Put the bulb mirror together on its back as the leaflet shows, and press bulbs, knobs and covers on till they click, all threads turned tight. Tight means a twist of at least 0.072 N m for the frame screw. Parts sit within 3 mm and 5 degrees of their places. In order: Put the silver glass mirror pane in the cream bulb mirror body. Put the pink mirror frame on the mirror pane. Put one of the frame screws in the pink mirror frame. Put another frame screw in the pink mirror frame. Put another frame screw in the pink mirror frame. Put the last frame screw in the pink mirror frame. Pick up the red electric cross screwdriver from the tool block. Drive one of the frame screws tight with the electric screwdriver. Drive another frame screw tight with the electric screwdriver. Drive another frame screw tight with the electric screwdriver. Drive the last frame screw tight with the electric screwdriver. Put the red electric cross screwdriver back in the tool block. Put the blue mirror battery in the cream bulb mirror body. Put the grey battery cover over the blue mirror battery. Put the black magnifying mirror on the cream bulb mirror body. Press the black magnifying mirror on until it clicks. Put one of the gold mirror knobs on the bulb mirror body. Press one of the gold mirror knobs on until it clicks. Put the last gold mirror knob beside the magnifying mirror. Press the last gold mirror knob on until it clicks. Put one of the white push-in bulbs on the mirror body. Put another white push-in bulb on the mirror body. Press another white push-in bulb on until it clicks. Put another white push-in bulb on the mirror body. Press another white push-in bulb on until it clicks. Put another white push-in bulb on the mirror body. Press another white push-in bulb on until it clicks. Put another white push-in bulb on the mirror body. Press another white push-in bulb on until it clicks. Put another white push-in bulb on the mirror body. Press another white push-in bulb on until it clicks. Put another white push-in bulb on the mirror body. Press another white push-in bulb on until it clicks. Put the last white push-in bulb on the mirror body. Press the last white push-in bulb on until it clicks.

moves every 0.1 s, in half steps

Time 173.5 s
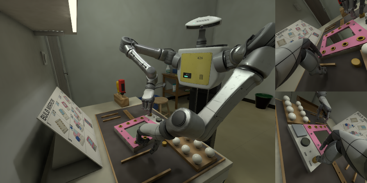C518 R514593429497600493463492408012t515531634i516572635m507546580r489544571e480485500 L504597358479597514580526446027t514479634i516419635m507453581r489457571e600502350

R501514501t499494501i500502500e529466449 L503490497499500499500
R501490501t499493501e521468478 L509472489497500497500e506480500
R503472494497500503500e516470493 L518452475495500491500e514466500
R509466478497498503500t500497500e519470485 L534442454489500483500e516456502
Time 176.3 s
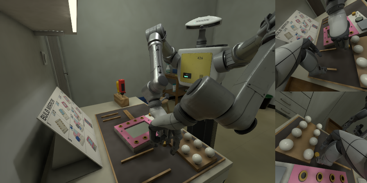C518 R526597370500600500532500405016t515527634i517573635m507547580r489544571e527479445 L519579337500600500583500444027t514480634i516419635m507453581r489457571e608487350

R501522504
R501528504
R501522504
R501514504
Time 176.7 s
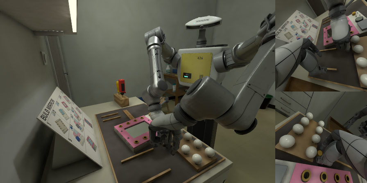C518 R527602370500600500532500405016t515527634i517573635m507547580r489544571e526483444 L519579337500600500583500444027t514480634i516419635m507453581r489457571e608487350

R500504503499500501500
hold
Rt500502500i499499500
R501498504t501505500i500495500
Rt501505500
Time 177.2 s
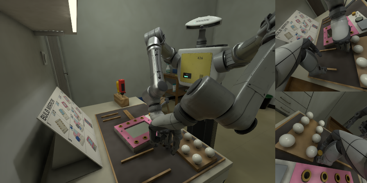C518 R526603370500600500532500405015t515528634i516573635m507547580r489544571e525484444 L519579337500600500583500444027t514480634i516419635m507453581r489457571e608487350

Rt501505500i500495500
Rt500502500i500498500
Rt501509497i501490497m500500499r500500499
Rt502520493i503479492m500500497r500500497
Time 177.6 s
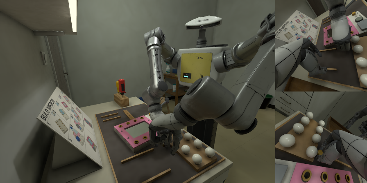C518 R527603370500600500532500405009t516533634i516569636m507547580r489544571e525484444 L519579337500600500583500444027t514480634i516419635m507453581r489457571e608487350

Rt503527490i505473489m500500496
R500494503t502526491r500500497
R500478503t502526490i503474489m500500497r500500497
R500460503t503526489m500500497r500500497
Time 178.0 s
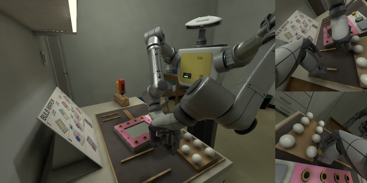C518 R526602370500600500532500405004t516535634i526565635m507547575r489544567e526483444 L519579337500600500583500444027t514480634i516419635m507453581r489457571e608487350

R500444503t504529487i497472486m500500497r500500497
R500438508500502500500t504527489i500474488m500500497r500501497
R496436537500510500500t504525491i501476490m500500497r500501497
R493440569500518500500t504523492i504479492m500500497r500501497
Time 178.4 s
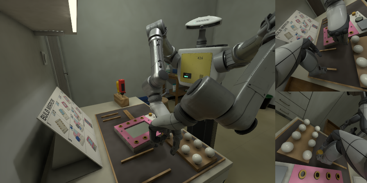C518 R526591371500600500531500405005t516535633i517566635m507547572r489544563e528472448 L519579337500600500583500444027t514480634i516419635m507453581r489457571e608487350

R490458594500520500500t503520493i503481493m500500497r500501498
R489480609501520499500t503518494i503483494m500501498r500501498 L500496506500500500500
R488494616501520499500t503516495i502485495r500502499
R488498616501520499500m500502499
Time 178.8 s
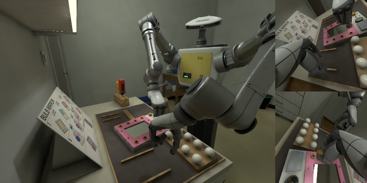C518 R524584394499600499515499401006t516535634i517566635m507548569r489546560e516461464 L519579337500600500583500444027t514480634i516419635m507453581r489457571e608487350

R489500614501520499500t503515495i502485495
R489506614501522499500t503516495
R489518611501522499500t503517495
R490530603503520500500t503518494i503483494
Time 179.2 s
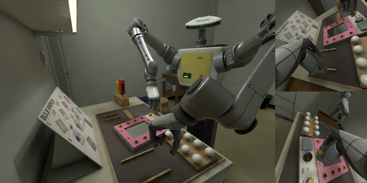C518 R521585416500600499499499400007t516535634i517566635m507549568r489547560e497464484 L519579337500600500583500444027t514480634i516419635m507453581r489457571e609487350

R495540571503512500500e440558550
R499542537501506501500t503518494e458556523
R500528514t503518494
R501508504500500500500
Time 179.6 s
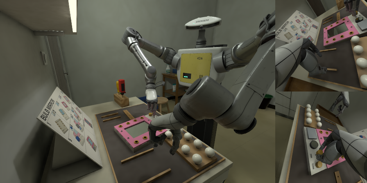C518 R520593426499600500493500400006t516535634i517566635m507549568r489547560e488474491 L519579337500600500583500444027t514480634i516419635m507453581r489457571e609488350

hold
R501498501
R501500501
R501504501
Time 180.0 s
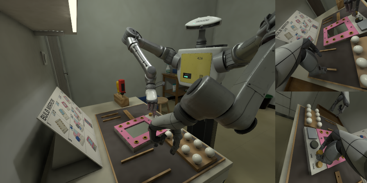C518 R521593426500600500493500400006t516535634i517566635m507549568r489547560e488474491 L519579337500600500583500444027t514480634i516419635m507453581r489457571e609488350

R501508504e492516500
R501510504e489522502
R501510504e489522502
R501510501e490520501
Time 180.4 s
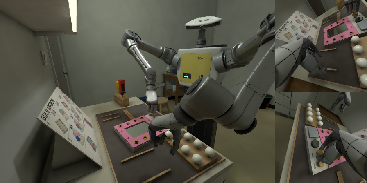C518 R521595426500600500493500400006t516535634i517566635m507549568r489547560e486477492 L519579337500600500583500444027t514480634i516419635m507453581r489457571e608488350

R501510501e492520500
R500512503e492520500
R500508503
hold
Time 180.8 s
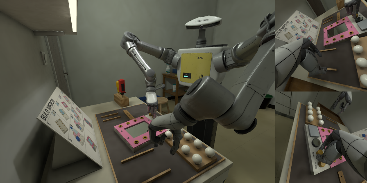C518 R521598426500600500493500400006t516535634i517566635m507549568r489547560e484481492 L519579337500600500583500444027t514480634i516419635m507453581r489457571e608487350

hold
hold
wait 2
R503498503
hold
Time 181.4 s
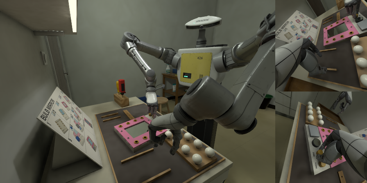C518 R521598426500600500493500400006t516535634i517566635m507549568r489547560e484481492 L519579337500600500583500444027t514480634i516419635m507453581r489457571e608487350

hold
R501498501t502515495i502485495
Rt501506498i501494498
Rt500499500i500501500
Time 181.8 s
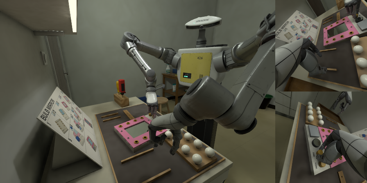C518 R521598426500600500493500400008t516534634i517567635m507549568r489547560e484481492 L519579337500600500583500444027t514480634i516419635m507453581r489457571e608487350

hold
Ri500501500
Rt500499500
Rt500499500i500501500
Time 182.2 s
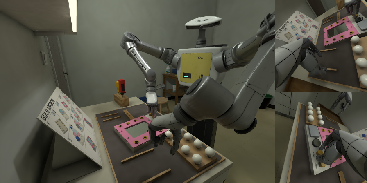C518 R521598426500600500493500400010t516532634i517569635m507549568r489547560e484481492 L519579337500600500583500444027t514480634i516419635m507453581r489457571e608487350

Rt500499500i500501500
hold
R501484501
R501468501t500499500i500501500m500498503r500498504
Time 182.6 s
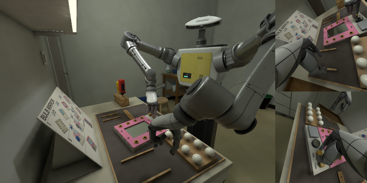C518 R521596426500600500493500400011t515532634i517570635m507549568r489547560e484480492 L519579337500600500583500444027t514480634i516419635m507453581r489457571e608487350

R502468487492500500500m500499504r500497507
R501482469482500501500t500498500i500501500m500499508r500497507
R499500473484500501500m500500505r500499506
R498512489r500500504
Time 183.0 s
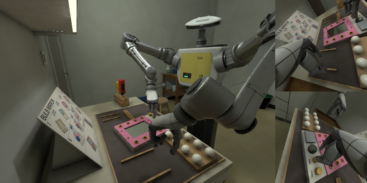C518 R521593421499600492493492401013t515530634i517571635m507547575r489544568e483481495 L519579337500600500583500444027t514480634i516419635m507453581r489457571e608487350

R501518499i499501500m500500502r500500503
R501522501t500500501m500500502
R499524501m500500502 L501500501
Rm499500502
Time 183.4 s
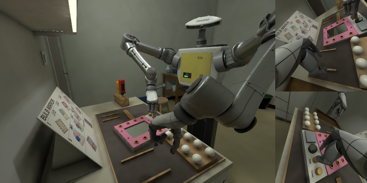C518 R521594421499600492494492401012t515531633i516572635m507547577r489544571e482483495 L519579338500600500583500444027t514480634i516419635m507453581r489457571e608488350

Rm499500502
Rt499498502m500500502
Rm500500502
Rt499498502i500499500e480550513
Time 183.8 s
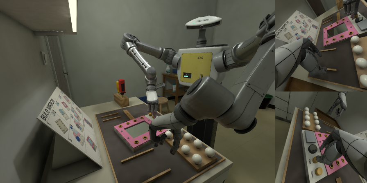C518 R521593421499600493493493400012t515531634i516572635m507547579r489544571e483482494 L519579337500600500583500444027t514480634i516419635m507453581r489457571e608488350

Re465576536
Re457594551
Rt500498501e460602551
Re463606554
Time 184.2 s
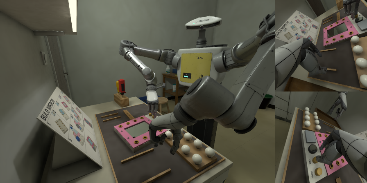C518 R521593421499600493494493400012t515531635i516572635m507547580r489544571e477492502 L519579337500600500583500444027t514480634i516419635m507453581r489457571e608488350

Re470610550
R500512503t499495500i500502500e479580542 L504500510t500499500i500501500
R500488503e489530529 L509502530500496500500t501494499i501506499m500500499r500500499e514496495
R498466507t499493500 L517504553500488500500t500499500i500501500r499500500
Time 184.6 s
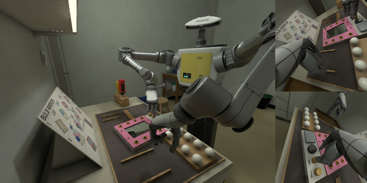C518 R521592421499600493494493400017t515527635i516573635m507547580r489544571e474503509 L520580341500600500584500446023t514477634i517422635m507453580r489457571e610487350

R495452515t500497500 L526504572500478500500t500496500i500504500r500500499
R485456536t500501500 L530500584500472500500t500501501i500499501r500500501
R470468564503500500500 L530502587500468500500m500500501
R455478581506500500500t501502500 L527506587500468500500
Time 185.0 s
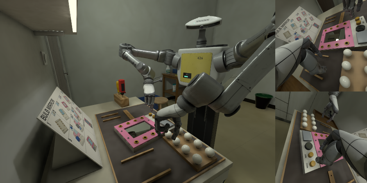C518 R516584430499600493494493400017t515526635i516574635m507547580r489544571e474496519 L526581357500600500594500465023t514477634i517422636m507453580r489457572e617480350

R452484586507500499500 L525510586500468500500t500501500
R452486586507500499500 L527514584500468500500
R452488586507500499500e521462593 L527518584500466500500
R452488586507500499500e527464590 L523524569500472500500
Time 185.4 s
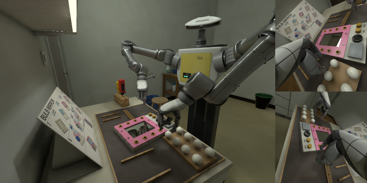C518 R506581448499600497494497400017t515527635i516574635m507547580r489544571e476488540 L531585375500600500599500488024t514478634i517421636m507453580r489457572e619476351

R452488586507500499500 L517528544500484500500
R458488575 L509524522500492500500
R468492557504502499500
R480496535 L501502501
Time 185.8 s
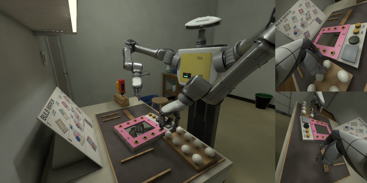C518 R498579462500600499493499400017t515527635i516574635m507547580r489544571e483485558 L532588379500600500600500494024t514478634i517421636m507453580r489457572e617479350

R492498515
hold
hold
hold
hold
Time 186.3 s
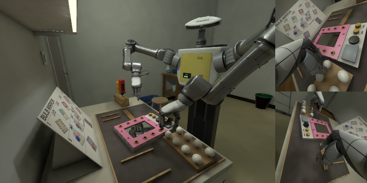C518 R497579463500600500493500400017t515527635i516574635m507547580r489544571e484485561 L532588379500600500600500493024t514478634i517421636m507453580r489457572e617479350

L503498500
R506500500 L504498499
L504500499
hold
R503498500
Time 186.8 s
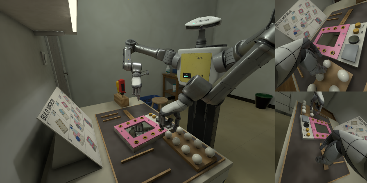C518 R497579463500600500493500400017t515527635i516574635m507547580r489544571e483485560 L532589379500600500600500493024t514478634i517421636m507453580r489457572e617479350

hold
L501510501
L503532503
L503544503
L501538501
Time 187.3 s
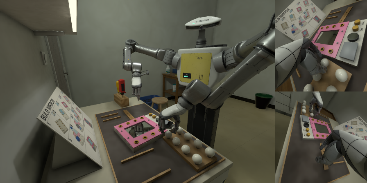C518 R497579463500600500493500400017t515527635i516574635m507547580r489544571e483485560 L532594379501600500600499493024t514478634i517421636m507453580r489457572e616485349

L503522500
hold
hold
hold
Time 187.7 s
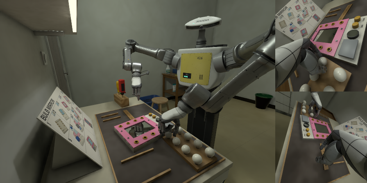C518 R497579463500600500493500400017t515527635i516574635m507547580r489544571e483485560 L533597379500600500600500493024t514478634i517421636m507453580r489457572e616488348

Lt501495500i500505500
Lt501494500i499506500
Lt501494500i499507500
Lt500496499i500505499r500500499
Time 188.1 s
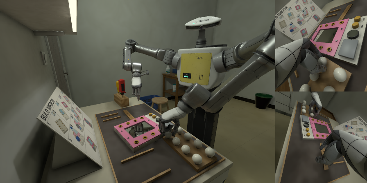C518 R497579463500600500493500400017t515527635i516574635m507547580r489544571e483485560 L533597379500600500600500493017t515473635i516426636m507453580r489457572e616488348

Lt501488497i502513496m500500497r500500497
Lt501481495i503520494
L501492501t501482495i502517495m500500496r500500497
L501482501t502479494i503518495m500500497r500500497
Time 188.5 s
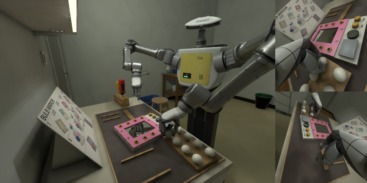C518 R497579463500600500493500400017t515527635i516574635m507547580r489544571e483485560 L533597379500600500600500493015t515473634i516429635m507453577r489457569e616487348

L501468501t502479494i503517495m500500497r500500497
L501458501t501481495i502516495m500500497r500500497
L493456504t501482495m500500497r500499497
L477464511t501482495m500500497r500499497
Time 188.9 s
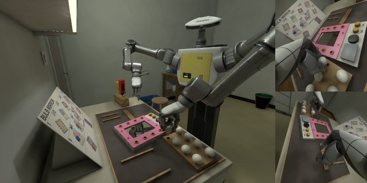C518 R497579463500600500493500400017t515527635i516574635m507547580r489544571e483485560 L532589379500600500600500493015t515472634i516428635m507453574r489456565e617481350

L451474521t501483496i502516496m500500497r500499497
L423484531t501483496i503515496m500500497r500499497
L404492538t501484496m500500497
L398496540t501485496i503514496m500499498r500499498e399502550
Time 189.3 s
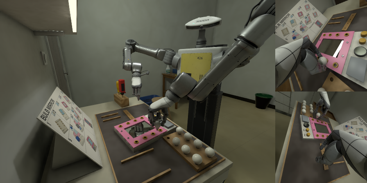C518 R497579463500600500493500400017t515527635i516574635m507547580r489544571e483485560 L517586385501600500600499493015t515472634i517428635m507453570r489455561e603477357

L400498542t501486496i502513496m500499498r500498499e403504555
L400496542t501486496i501513496m500499499e405510559
L398498540500500503500t501484496i501514496m500499499e409512563
L398498540t502480495i502517495
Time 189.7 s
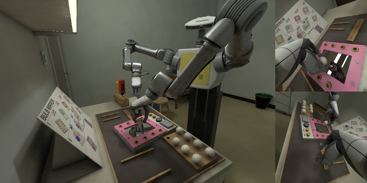C518 R497579463500600500493500400017t515527635i516574635m507547580r489544571e483485560 L496586393501600500600499493016t515472634i517428635m507452568r489453560e584477369

L398500540t502478494i503520494
L398500540t502477494
L414504534t502478494
L438510525t501479494i502519494
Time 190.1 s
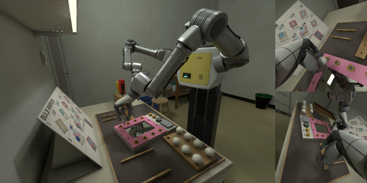C518 R497579463500600500493500400017t515527635i516574635m507547580r489544571e483485560 L477586400501600500600499493015t515472634i517428635m507451568r489453560e568480386

R504498499 L466510513t501481495i502518495
L489506505t501482495i502517495
Lt501483496i502516496
Lt501484496i502515496
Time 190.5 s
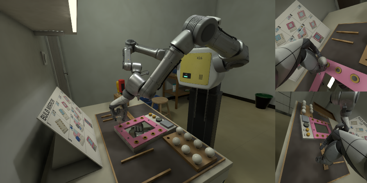C518 R497579463500600500493500400017t515527635i516574635m507547580r489544571e483485560 L470588403500600500600500493016t515472634i516428635m507451568r489453560e564483389

Lt501485496i502514496
Lt501486496
Lt500487497i502513497
L503500497t500487497i502512497
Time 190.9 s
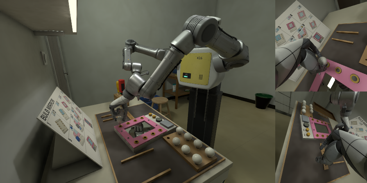C518 R497579463500600500493500400017t515527635i516574635m507547580r489544571e483485560 L470588403500600500600500493016t515472634i516428635m507451568r489453560e564483389

Lt501484496i503514497
L504498499t501484496
Lt501484496i502514496
Lt501484496
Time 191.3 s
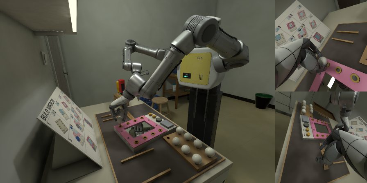C518 R497579463500600500493500400017t515527635i516574635m507547580r489544571e483485560 L470588403500600500600500493016t515472634i517428636m507451568r489453560e564483389

L504498499t501486496i501513496
L506502497t500486497
L507504496t501484496i502514496
L506504497t501482495i502515496
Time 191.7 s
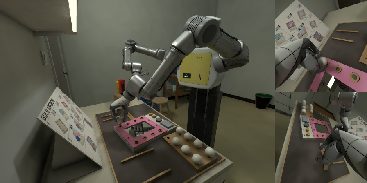C518 R497579463500600500493500400017t515527635i516574635m507547580r489544571e483485560 L471589402500600500600500493016t515473634i517429635m507451568r489453560e564484388

L503502497t501482495
L504504499t501482495
L503508500t501482496
L503510500t501482496
